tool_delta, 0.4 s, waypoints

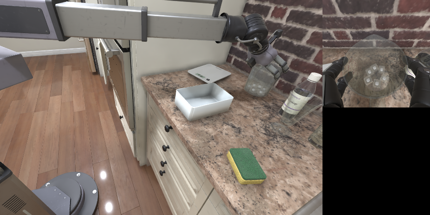R 464 246 611, 70 62 36, 45 0 -89, 113, tips 19 -67 147, 18 62 147, -18 57 147, -18 -60 147. Camera 1313, 4 63 78, 100 -7 0

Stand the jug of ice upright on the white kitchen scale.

R512366503539499469485t500520504i500470501m500472500r500530501
